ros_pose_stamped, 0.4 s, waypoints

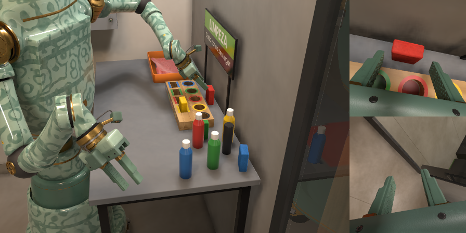R 511 -333 214, 64 0 -77, 77 -1 64, 41. L 456 453 100, 56 31 -76, 49 -87 1, 73. Base. Camera 824 -864 763, -30 80 -52, 94 35 0
right_pose: {position: {x: 0.5113, y: -0.3328, z: 0.2143}, orientation: {x: 0.666, y: 0.663, z: 0.242, w: 0.242}}
right_gripper: {position: 0.0412}
left_pose: {position: {x: 0.4557, y: 0.4530, z: 0.0999}, orientation: {x: -0.908, y: -0.240, z: -0.333, w: 0.084}}
left_gripper: {position: 0.0727}
base: {forward: 0.0000, left: 0.0000, turn_left: 0.000}

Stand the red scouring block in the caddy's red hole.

right_pose: {position: {x: 0.5115, y: -0.3327, z: 0.2141}, orientation: {x: 0.666, y: 0.663, z: 0.242, w: 0.242}}
left_pose: {position: {x: 0.4825, y: 0.4684, z: 0.0644}, orientation: {x: -0.908, y: -0.240, z: -0.333, w: 0.085}}
